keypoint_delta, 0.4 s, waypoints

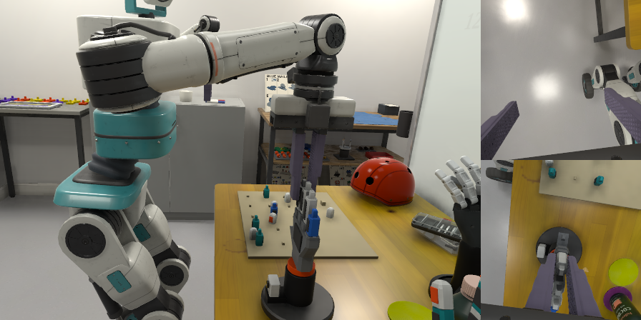R 120 225 560, 0 100 0, 100 0 8, 17. L -119 157 1349, 0 100 0, 5 0 -100, 128. Base. Camera 432, 1 29 96, 100 -5 0

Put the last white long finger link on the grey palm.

R500500500485500498515500502 L501499500 B500500500
